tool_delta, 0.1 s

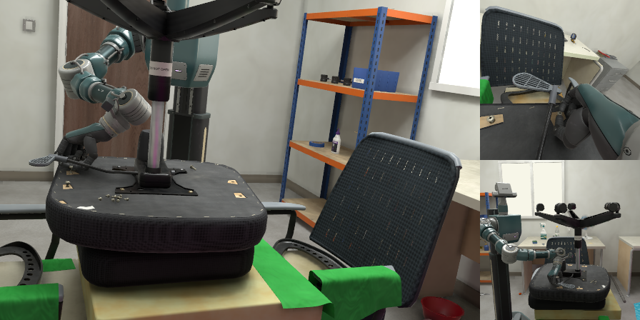R -386 322 1175, -15 93 -33, -98 -8 20, 0, tips 17 35 106, 18 56 108, 7 44 69, -10 41 61, -22 40 55. Camera 1144, 2 21 98, 99 -11 0

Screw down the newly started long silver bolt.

R500499500500500500499t500502500i501497498m500500499r500501498l501500499
